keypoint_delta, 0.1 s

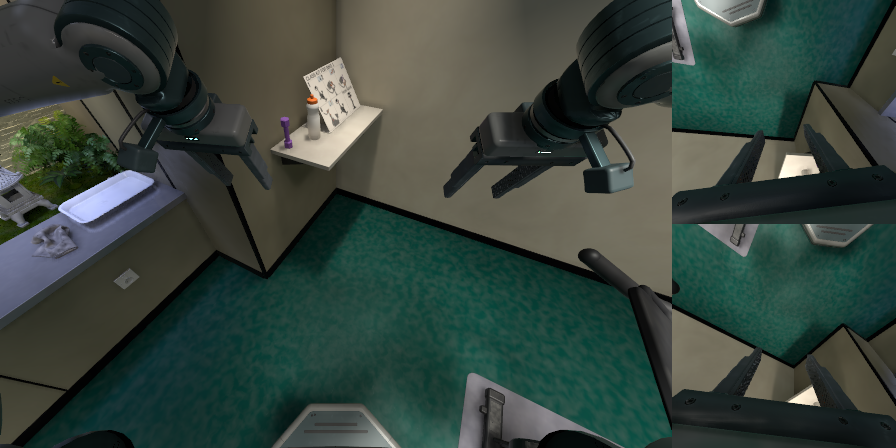R 250 280 344, 1 91 42, -100 0 3, 77. L -169 279 373, 7 91 42, -99 0 15, 69. Base. Head 0 47. Camera 1506, 0 73 68, 100 0 0

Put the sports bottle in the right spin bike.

R500500499500500501500499501 L500500499 B545522524
